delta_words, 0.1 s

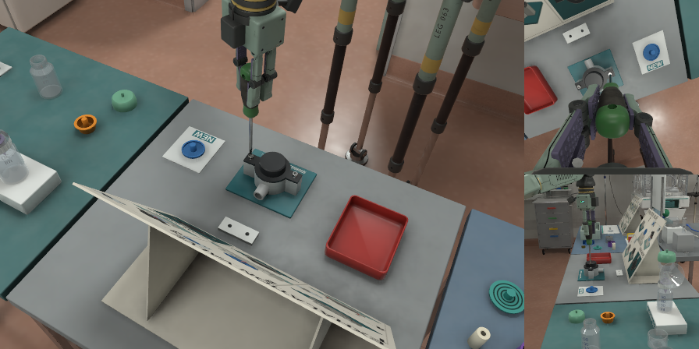R -8 511 603, -2 100 0, -64 -2 77, 31. Camera 734, 1 77 63, 100 -2 0

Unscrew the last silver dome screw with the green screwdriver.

R right 1 cw 30 close 9
